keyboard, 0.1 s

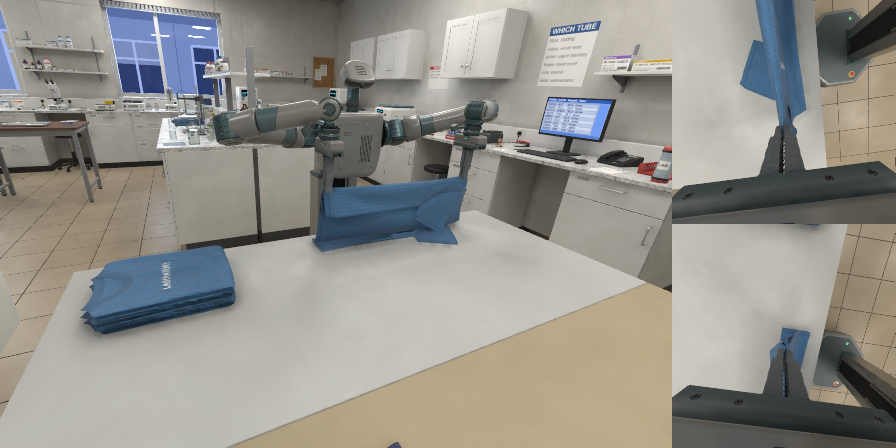R -16 318 1076, 0 100 0, -42 1 91, 4. L 547 318 1342, -1 100 0, -42 0 91, 3. Base. Camera 555, 1 38 92, 100 -4 0

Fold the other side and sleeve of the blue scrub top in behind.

R> a4 r4 w8 L> a4 r3 w8
